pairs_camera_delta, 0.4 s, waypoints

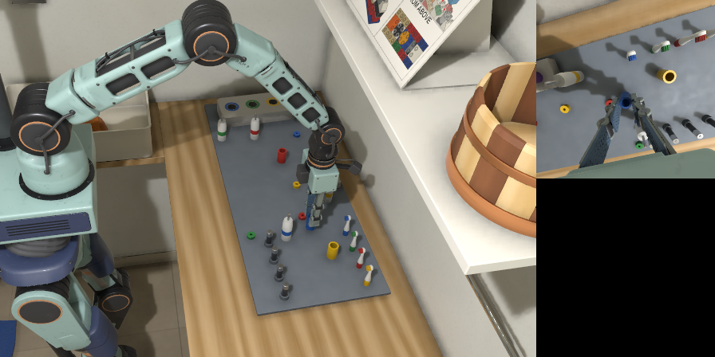R 110 89 1462, -6 72 69, 23 69 -69, 23. Base. Camera 1132, 6 -72 -69

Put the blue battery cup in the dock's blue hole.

position x=-15 y=-59 z=-6 rotation rx=-0.3 ry=+0.0 rz=+0.7 grip=-5 | base forward=-1 left=+0 turn_left=+0.0
